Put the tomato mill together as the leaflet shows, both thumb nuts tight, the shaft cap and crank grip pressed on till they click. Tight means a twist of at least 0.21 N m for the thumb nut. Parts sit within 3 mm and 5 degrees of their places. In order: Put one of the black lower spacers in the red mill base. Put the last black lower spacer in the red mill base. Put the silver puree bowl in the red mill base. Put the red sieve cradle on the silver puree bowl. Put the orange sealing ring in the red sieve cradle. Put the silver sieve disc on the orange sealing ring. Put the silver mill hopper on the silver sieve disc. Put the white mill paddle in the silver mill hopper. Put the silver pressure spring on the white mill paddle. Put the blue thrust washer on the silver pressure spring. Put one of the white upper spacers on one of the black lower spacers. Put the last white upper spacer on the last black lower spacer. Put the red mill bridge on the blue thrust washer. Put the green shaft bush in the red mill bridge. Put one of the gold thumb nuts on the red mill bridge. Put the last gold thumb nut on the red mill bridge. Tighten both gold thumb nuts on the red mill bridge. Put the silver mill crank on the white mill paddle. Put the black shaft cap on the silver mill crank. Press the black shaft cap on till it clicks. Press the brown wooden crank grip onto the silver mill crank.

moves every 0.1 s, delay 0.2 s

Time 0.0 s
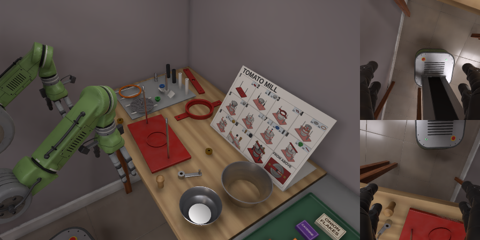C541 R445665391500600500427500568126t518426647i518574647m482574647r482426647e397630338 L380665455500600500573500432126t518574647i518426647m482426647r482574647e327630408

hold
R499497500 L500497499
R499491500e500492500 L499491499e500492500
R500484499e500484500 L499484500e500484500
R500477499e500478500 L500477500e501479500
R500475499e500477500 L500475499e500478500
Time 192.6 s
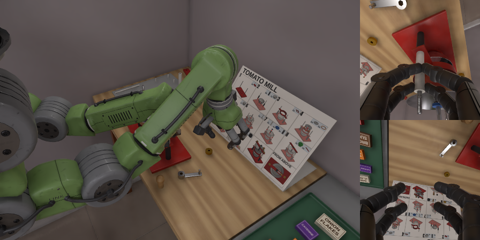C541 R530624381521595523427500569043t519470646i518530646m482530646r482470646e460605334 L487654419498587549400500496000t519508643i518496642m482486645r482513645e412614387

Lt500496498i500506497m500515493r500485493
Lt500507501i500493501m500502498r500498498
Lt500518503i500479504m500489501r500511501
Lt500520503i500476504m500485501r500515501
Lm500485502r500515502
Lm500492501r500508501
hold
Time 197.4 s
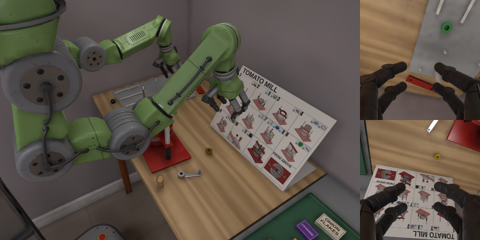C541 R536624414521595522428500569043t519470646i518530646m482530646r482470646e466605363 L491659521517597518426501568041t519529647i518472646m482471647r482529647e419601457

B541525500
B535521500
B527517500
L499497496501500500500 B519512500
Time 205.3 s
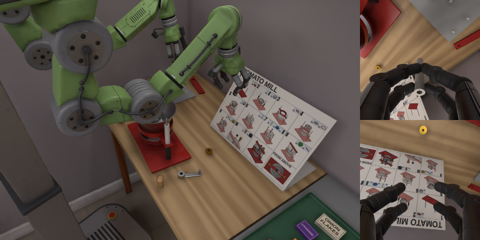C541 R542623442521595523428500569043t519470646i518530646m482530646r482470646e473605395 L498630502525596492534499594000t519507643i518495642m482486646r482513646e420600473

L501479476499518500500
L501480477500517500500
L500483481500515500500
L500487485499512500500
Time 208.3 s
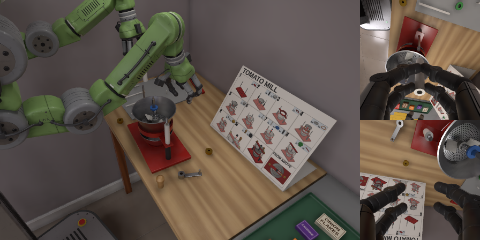C541 R503624432521595523427499569043t519470646i518530646m482530646r482470646e432605384 L460617475519596482569500573000t519507643i518495642m482486646r482513646e383588458

hold
hold
hold
hold
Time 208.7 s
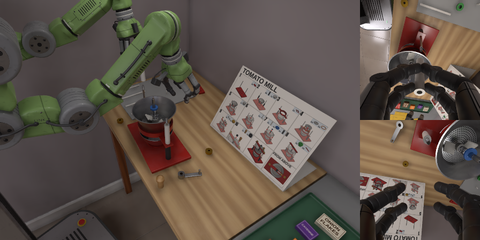C541 R501623431521595523427500569043t519470646i518530646m482530646r482470646e432605384 L459616475520596482569500573000t519507643i518495642m482486646r482513646e382588458

L498505500
L498510500
L498509501500499501500
L499505501
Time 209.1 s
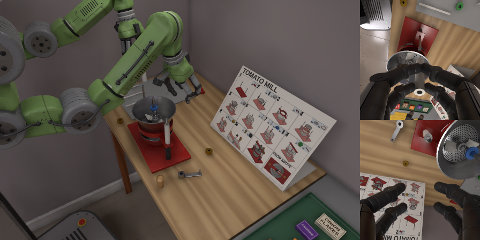C541 R502624432521595523427500569043t519470646i518530646m482530646r482470646e432605384 L460618475519596482569500573000t519507643i518495642m482486646r482513646e383589458

L499502500500500500500
hold
hold
hold
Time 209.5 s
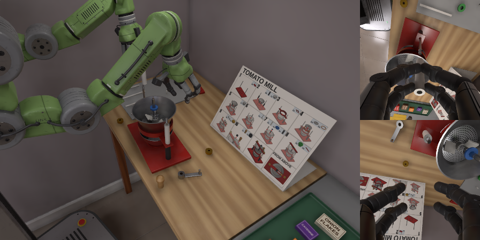C541 R502623431521595523427500569043t519470646i518530646m482530646r482470646e432605384 L459621475519597482568501573000t519507643i518495642m482486646r482513646e383590458

hold
hold
hold
L498499500
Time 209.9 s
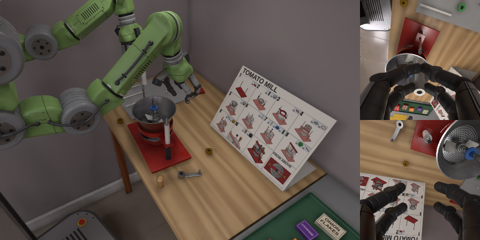C541 R502623431521595523427500569043t519470646i518530646m482530646r482470646e432605384 L459621475519597482568501573000t519507643i518495642m482486646r482513646e383591458

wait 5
L496500502
L494501503501500500500
L493502504
L494504503
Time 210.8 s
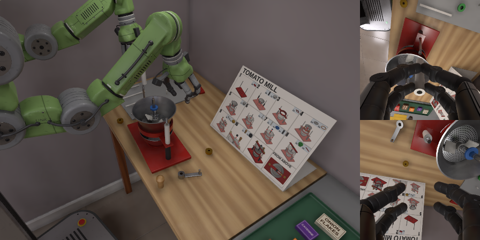C541 R502623431521595523427500569043t519470646i518530646m482530646r482470646e432605384 L459621476519597482568500573000t519507643i518495642m482486646r482513646e382591458

L495504503
L497504502
hold
hold
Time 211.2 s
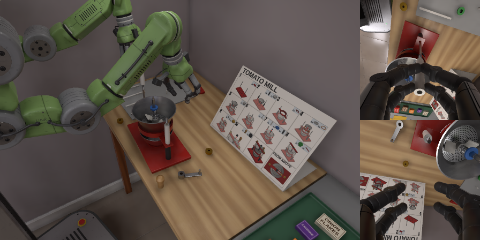C541 R502623431521595523427500569043t519470646i518530646m482530646r482470646e432605384 L457622477519597483568500573000t519507643i518495642m482486646r482513646e381592458

L498499499
hold
hold
L498501500
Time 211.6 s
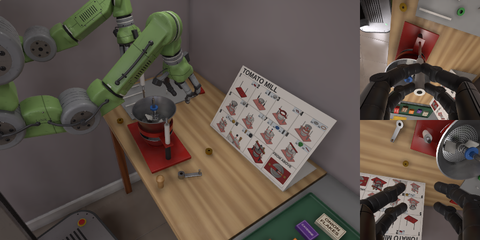C541 R502624431521595523427500569043t519470646i518530646m482530646r482470646e432605384 L457623477519597483568500573000t519507643i518495642m482486646r482513646e381592458

L498502500
L498502500
L498501499
L498502499
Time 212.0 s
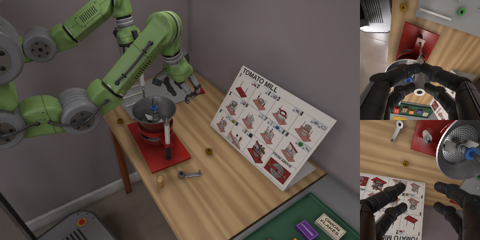C541 R502623431521595523427500569043t519470646i518530646m482530646r482470646e432605384 L457624477519597483568500573000t519507643i518495642m482486646r482513646e381593458

L499502499
L499503500
L498502500
L498502500
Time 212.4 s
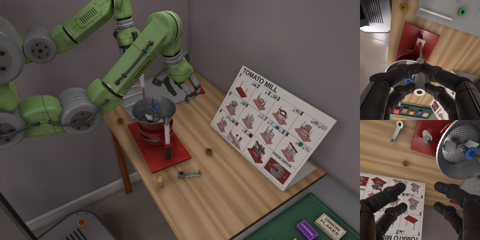C541 R502623431521595523427500569043t519470646i518530646m482530646r482470646e432605384 L457625477519597483568500573000t519507643i518495642m482486646r482513646e380594458

hold
hold
hold
L498513500
L498528500
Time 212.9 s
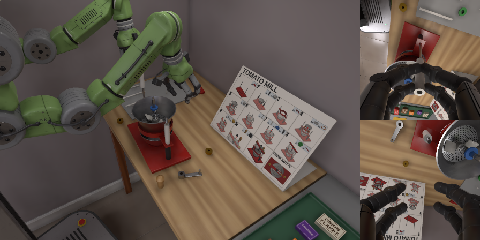C541 R502623431521595523427500569043t519470646i518530646m482530646r482470646e432605384 L457626477519597483568500573000t519507643i518495642m482486646r482513646e380594458

L498536500
L499536500
L498536500
L498535499
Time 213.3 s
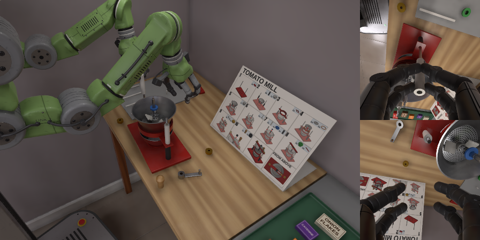C541 R502623431521595523427500569043t519470646i518530646m482530646r482470646e432605384 L457636477518597483568500573000t519507643i518495642m482486646r482513646e379600457

L498528499
L498519499
L498512500
L498508499
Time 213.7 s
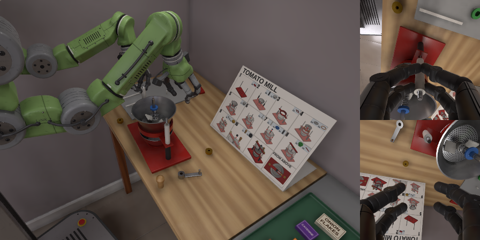C541 R502624431521595523427500569043t519470646i518530646m482530646r482470646e432605384 L457650477518597482568500573000t519507643i518495642m482486646r482513646e377608456

hold
hold
L498500500
hold
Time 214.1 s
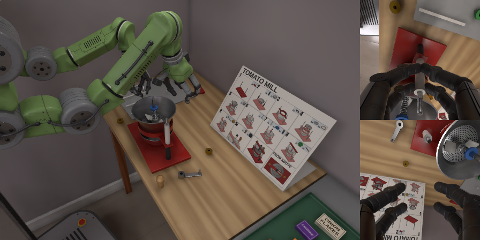C541 R502623431521595523427500569043t519470646i518530646m482530646r482470646e432605384 L457654477519597483568500573000t519507643i518495642m482487645r482514646e377609456

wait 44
Lt500500499i500502498m500513494r500487494
Lt500512502i500488503m500498499r500502499
Lt500520504i500477505m500486501r500513501
Lt500519503i500477504m500484501r500515501
Lm500486501r500514501
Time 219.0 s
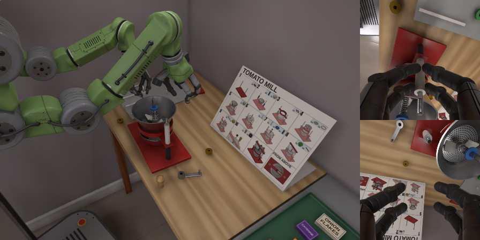C541 R502623431521595523427500569043t519470646i518530646m482530646r482470646e432605384 L457654477519597483568500573008t519514644i518490643m482485645r482516645e376609456

Lm500494500r500506500
Lm500499500
L499498499
L499486500
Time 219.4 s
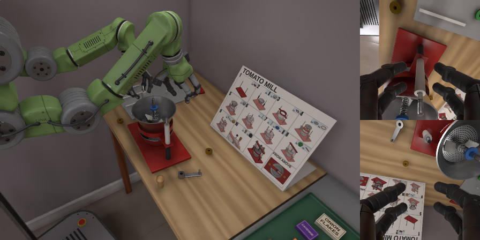C541 R502623431521595523427500569043t519470646i518530646m482530646r482470646e432605384 L457654477519597483568500573042t519529646i518471646m482471646r482529646e376610456

L497474502
L487472511502500501500
L476481521503500503500
L469495528504500504500
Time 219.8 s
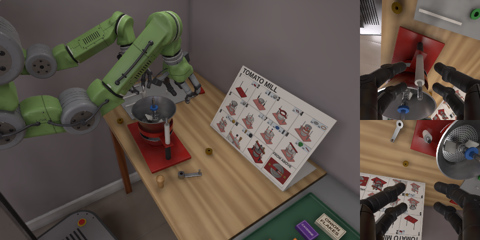C541 R502623431521595523427500569043t519470646i518530646m482530646r482470646e432605384 L456647478519597483568500573042t519529646i518471646m482471646r482529646e377607456

L465508532504500505500
L464515534504500506500
L464517533505500506500
L464517533505500505500
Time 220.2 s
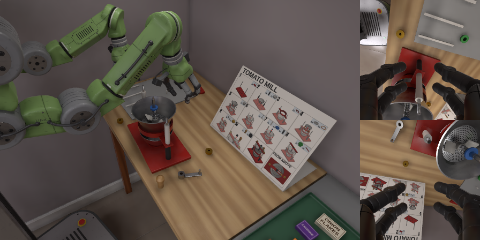C541 R502623431521595523427500569043t519470646i518530646m482530646r482470646e432605384 L443647490513598488568499573042t519529646i518471646m482471646r482529646e372606458

L464516532505500505500
L465515532505500505500
L467515531505500505500
L471513526504500505500
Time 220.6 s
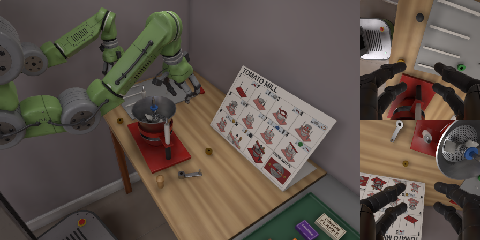C541 R502623432521595523427500569043t519470646i518530646m482530646r482470646e432605384 L428654505506600495568499573042t519529646i518471646m482471646r482529646e366608460

L477509520503500504500e494500504
L487505511502500502500e497499502
Le499499501
L499500499
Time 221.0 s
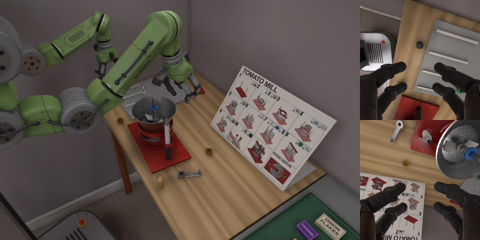C541 R502623432521595523427500569043t519470646i518530646m482530646r482470646e432605384 L417659515500600499568500573042t519529646i518471646m482471646r482529646e362609462

hold
hold
hold
hold
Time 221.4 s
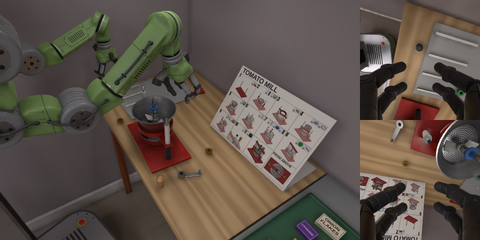C541 R502623431521595523427500569043t519470646i518530646m482530646r482470646e432605384 L417659515500600500568500573042t519529646i518471646m482471646r482529646e362609462

L500500500
hold
L500499499
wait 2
B501500499
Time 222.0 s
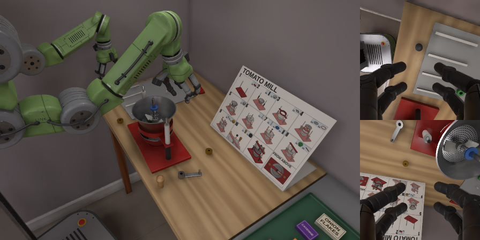C541 R502623432521595523427500569043t519470646i518530646m482530646r482470646e432605384 L417659515500600500568500573042t519529646i518471646m482471646r482529646e362609462

B506499495
B514498489
B522497482
B529496476
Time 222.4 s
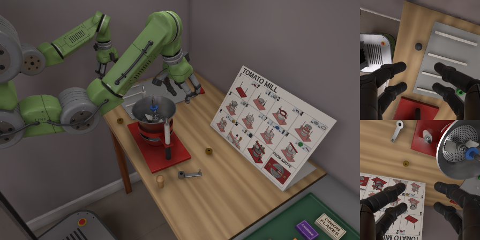C541 R502623431521595523428500569043t519470646i518530646m482530646r482470646e433605384 L418659515500600500569500573042t519529646i518471646m482471646r482529646e363609463

B536495470
B542494466
B546493462
B550492459
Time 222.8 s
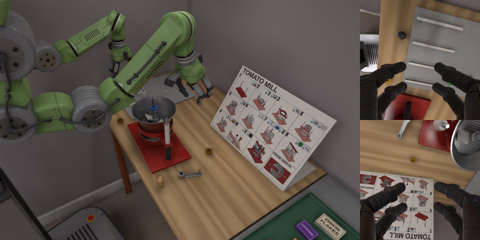C541 R514623429523595521433500574043t519470646i518530646m482530646r482470646e442605386 L436659518500600500574500568042t519529646i518471646m482471646r482529646e377609470

B552492457
B553491456
B553491456
B553491457
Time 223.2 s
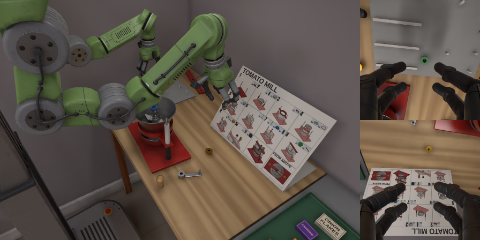C541 R535623423525595518442500581043t519470646i518530646m482530646r482470646e458605389 L468659521500600500581500559042t519529646i518471646m482471646r482529646e404609479

B550492459
L498499499 B547493461
B542494465
B536495470
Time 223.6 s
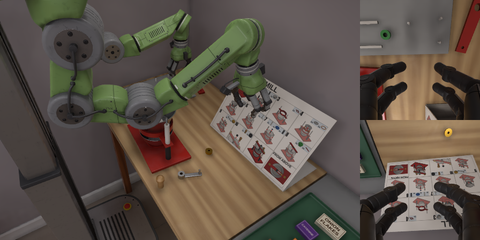C541 R557624413527595515453500588043t519470646i518530646m482530646r482470646e475605389 L503659519500600500588500548042t519529646i518471646m482471646r482529646e433609486

B530496475
B523497481
B515498487
B507499494
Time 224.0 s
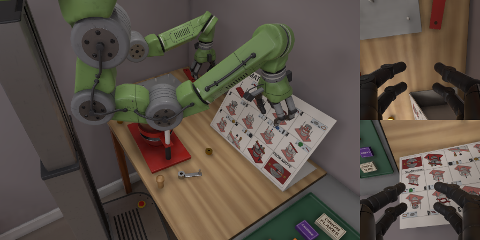C541 R571624404528595512461500592043t519470646i518530646m482530646r482470646e487605388 L527659515500600500592500539042t519529646i518471646m482471646r482529646e454609488

hold
hold
hold
hold
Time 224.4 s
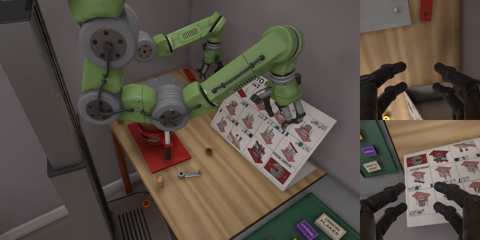C541 R574624401529595512463500593043t519470646i518530646m482530646r482470646e490605388 L533659513500600500593500537042t519529646i518471646m482471646r482529646e460609488

hold
hold
hold
hold
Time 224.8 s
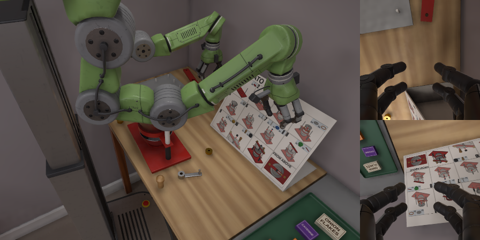C541 R574623401529595512463500593043t519470646i518530646m482530646r482470646e491605388 L532659513500600500593500537042t519529646i518471646m482471646r482529646e460609489

hold
Li500500501m500499501r500501501
Lt500509503i500492503m500491503r500509503
Lt500522504i500476504m500476504r500524504
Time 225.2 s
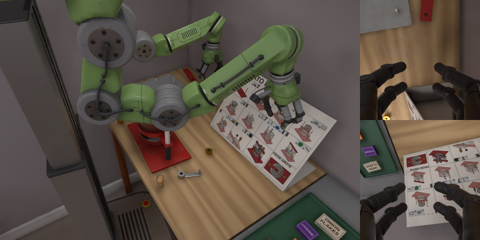C541 R574623401529595512463500593043t519470646i518530646m482530646r482470646e491605388 L533659513500600500593500537042t519529646i518471646m482471646r482529646e460609488

Lt500535502i500465501m500465501r500536501
Lt500532498i500465497m500465497r500534497
Lr500522496
Lt500512496
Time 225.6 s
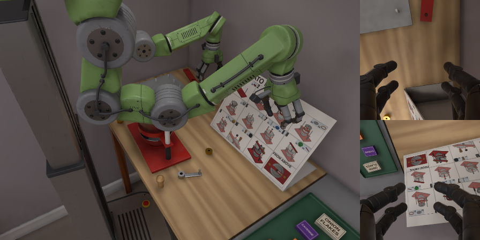C541 R574623401529595512463500593043t519470646i518530646m482530646r482470646e491605388 L533659513500600500593500537087t519552651i518449651m482449651r482552651e460609489

hold
Lt500504499
Lt499500500
L495503506t500488501i500505500m500505500r500495500
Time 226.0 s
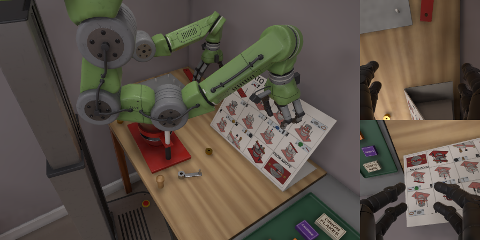C541 R574623401529595512463500593043t519470646i518530646m482530646r482470646e491605388 L533659513500600500593500537126t519574646i518427647m482427647r482573647e460609489

L488508518t500486501i500511500m500511500r500489500
L481513529500501500500t500489500i500511500m500512500r500489500
L476517537t500493499i500511499m500511499r500490499
L473518541500502500500t500495499i500511499m500511499r500490499
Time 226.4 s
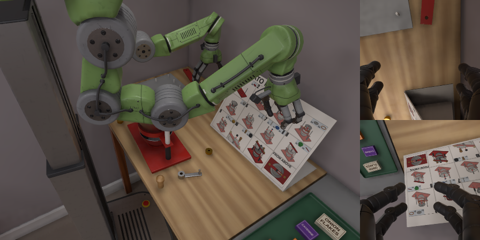C541 R574624401529595512463500593043t519470646i518530646m482530646r482470646e491605388 L531661517500600500593500537116t518565647i518432647m482432647r482568647e459609489

L473519542t500496500i500511500m500511500r500489500
L474519541500501500500t500495500i500512500m500513500r500488500
L474519541501501500500t500493500i500513495m500513495r500488497
L473519540501502500500t500492500i500512492m500512491r500488493
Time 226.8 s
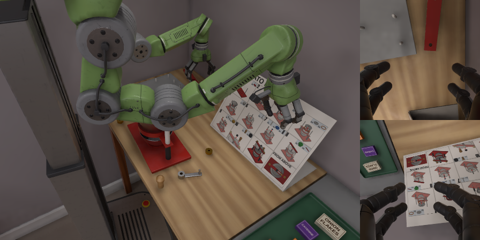C541 R574623401529595512463500593043t519470646i518530646m482530646r482470646e491605388 L520669533500600500594500535094t518557647i518447646m482447646r482554647e454612494

L473518540t500491500i500512486m500512485r500488487
L478518539501501500500t500491497i500510489m500510489r500488487
L485519536501501500500t500491493i500504493m500504493r500496493
L496519530t500491489i500503497m500502498r500497496
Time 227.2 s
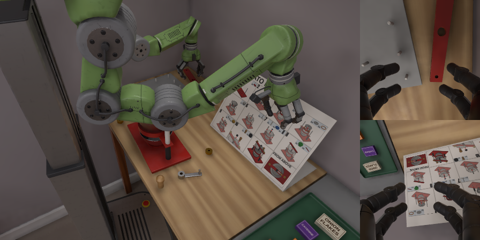C541 R574623401529595512463500593043t519470646i518530646m482530646r482470646e491605388 L509677551500600499594500533068t518548647i518464638m482464637r482537639e451614500

L509518522t500489487i500501499
L516515515t500492497i500503499m500505499r500496498
L517511510t500502502i500501500m500501500r500499500
L512507506t500501499
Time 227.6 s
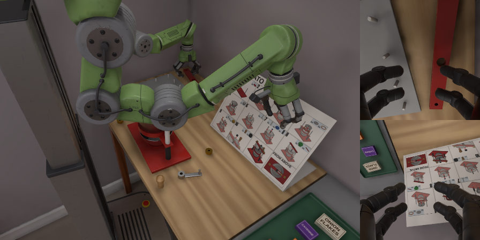C541 R574623402529595512463500593043t519470646i518530646m482530646r482470646e491605388 L507686564500600499595501532049t518534635i518469631m482469631r482531631e455614509

Lt500498494
Lt500497498i500504499m500503499r500496499
Lt500495499i500509497m500509497r500491497
Lt500501500i500499500m500499500r500500499
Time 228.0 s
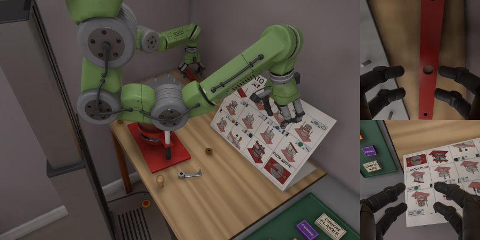C541 R574623402529595511463500593043t519470646i518530646m482530646r482470646e491605388 L512690568500600500595501532045t518532633i518471631m482471630r482530631e460612513

Lt500500498r500504501
hold
L501500499
hold
